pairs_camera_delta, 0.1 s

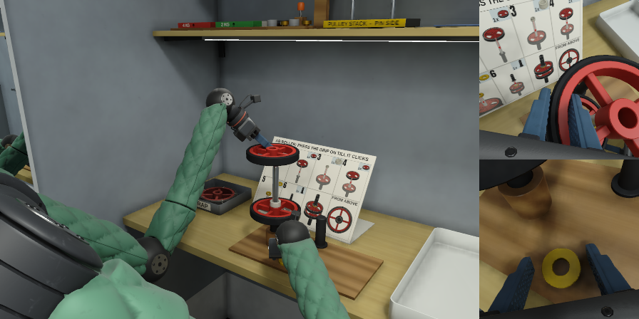R 139 287 1201, 3 44 90, 100 -1 -3, 62. L 92 -42 1284, 72 62 31, 15 30 -94, 21. Base. Camera 680, -2 -95 -31

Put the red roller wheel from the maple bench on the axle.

R: position x=+0 y=+4 z=+1 rotation rx=+0.1 ry=+0.1 rz=-0.1 | L: position x=+10 y=+11 z=+0 rotation rx=-0.2 ry=+0.1 rz=-0.2 grip=-21 | base forward=+0 left=+0 turn_left=+0.0
